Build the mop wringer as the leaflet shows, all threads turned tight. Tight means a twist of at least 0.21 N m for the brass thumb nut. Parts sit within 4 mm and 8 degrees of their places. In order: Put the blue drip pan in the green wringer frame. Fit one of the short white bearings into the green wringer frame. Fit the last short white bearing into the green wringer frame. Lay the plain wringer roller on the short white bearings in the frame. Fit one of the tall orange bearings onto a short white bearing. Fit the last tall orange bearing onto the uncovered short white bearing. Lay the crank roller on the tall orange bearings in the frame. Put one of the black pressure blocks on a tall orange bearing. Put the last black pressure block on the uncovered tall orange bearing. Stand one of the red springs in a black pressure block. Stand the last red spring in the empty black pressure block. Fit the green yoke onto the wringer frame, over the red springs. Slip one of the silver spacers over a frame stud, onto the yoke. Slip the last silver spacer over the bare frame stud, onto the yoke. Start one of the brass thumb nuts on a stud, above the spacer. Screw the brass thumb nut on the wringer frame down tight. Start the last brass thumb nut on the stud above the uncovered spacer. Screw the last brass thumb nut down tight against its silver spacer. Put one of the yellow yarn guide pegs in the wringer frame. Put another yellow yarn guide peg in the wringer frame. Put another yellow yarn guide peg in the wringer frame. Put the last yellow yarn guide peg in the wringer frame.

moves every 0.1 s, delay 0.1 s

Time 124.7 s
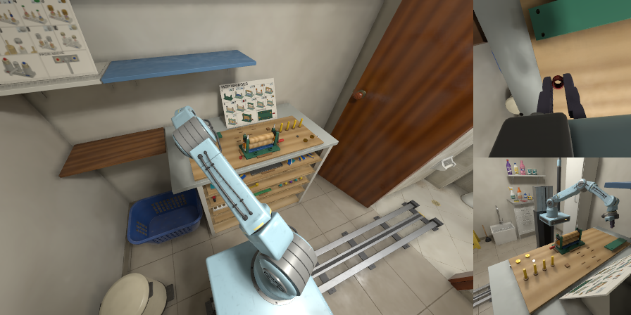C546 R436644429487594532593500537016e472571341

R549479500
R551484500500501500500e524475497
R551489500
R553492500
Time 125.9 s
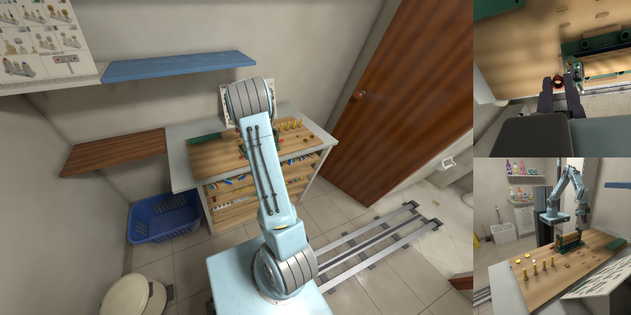C546 R502630430487594532593500536016e508545341

R513519500
R504518500
R500511500
hold
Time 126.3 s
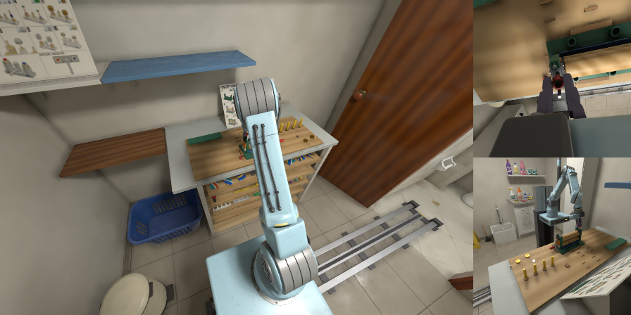C546 R510637430487594532593500536016e512547344

R499500500
hold
R500500500
R500502500
R500504499
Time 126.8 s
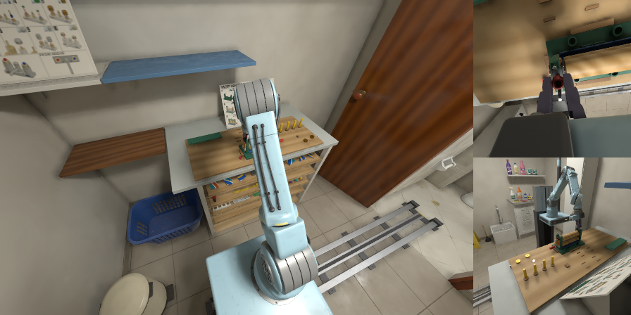C546 R510638430488594532593500536016e512548345

R500505499
R500505500501500500500
R500506501
R500506500
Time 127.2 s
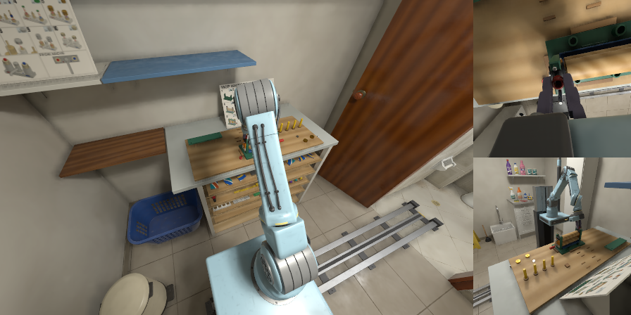C546 R510640430487594532593500536016e512548345

R500508500
R500500500
hold
hold
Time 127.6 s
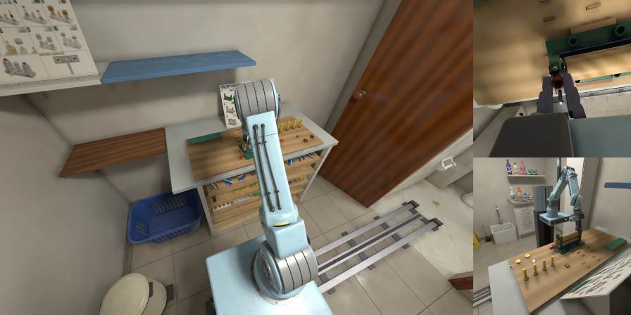C546 R510640430487594533593500536016e512548345

R501500500
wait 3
R501501500
R501503500
R500505500499500500500
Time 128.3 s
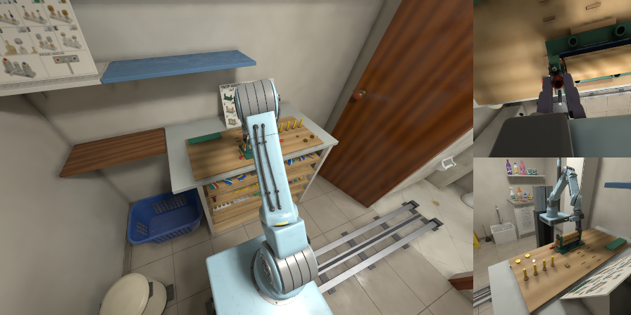C546 R510640430487594533593500536016e512548346

R500507499
R500508499
hold
hold
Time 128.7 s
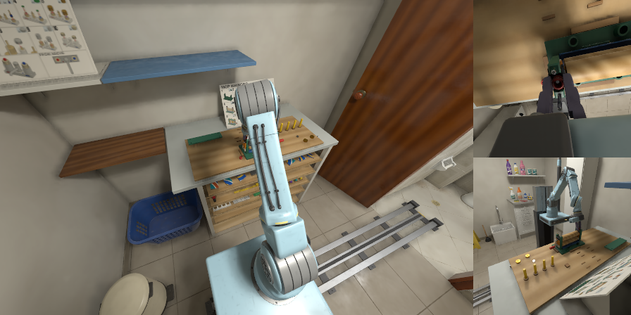C546 R510643430487594532593500537016e512549346

R500500499500500500510
R500500499500500500509
hold
hold
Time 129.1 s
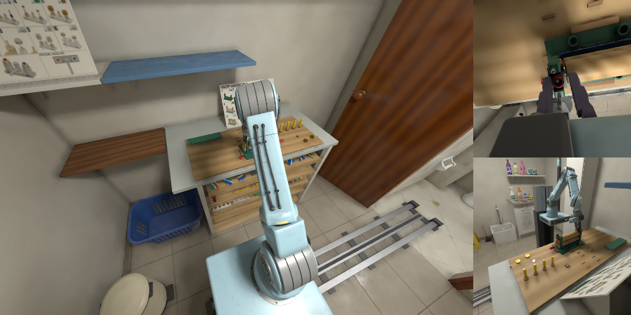C546 R510643430487594532593500537025e512549347

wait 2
R499500500
R497497499
R498486499
R499475500500502500500
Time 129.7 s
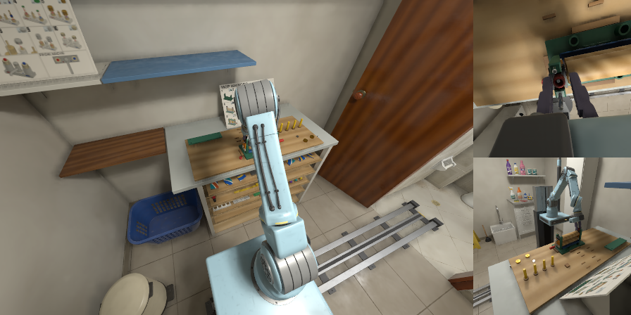C546 R509642430487594532593500537025e512549346

R500472499500510500500
R498474498500518500503
R496479495500524500500
R495484492500527500500
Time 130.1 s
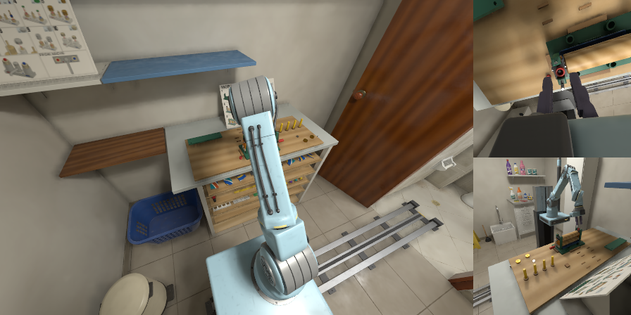C546 R509631429492594533597500523026e508545341

R492491488500528499500
R490496486500528499500
R489502486500528499500
R491507487500528500500
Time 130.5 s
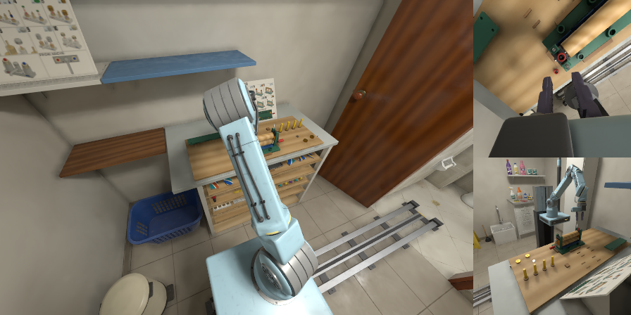C546 R506627424506594534598500482028e494545334

R493513489500527500500
R496518492500525500500e468523501
R498528496500518500500e475524506
R499535499500509500500
